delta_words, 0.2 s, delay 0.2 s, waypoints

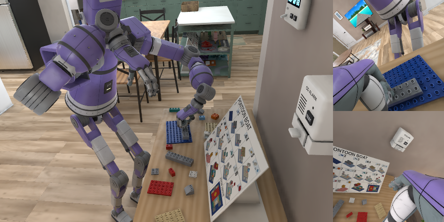R -104 340 718, 0 100 0, 79 0 -61, 96, tips 15 -12 123, 21 106 124, 4 106 125, -13 107 122. L 41 722 1004, -1 100 -1, 98 1 18, 0, tips 21 -44 80, 18 -44 123, 6 -43 74, -10 -41 67. Base. Camera 761, -4 52 85, 100 7 0

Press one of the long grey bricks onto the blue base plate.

R right 2 down 1 tipaway 0 L right 5 down 15 away 5 tipaway 0t500500500i498493502m500499501r500500500 B500500500
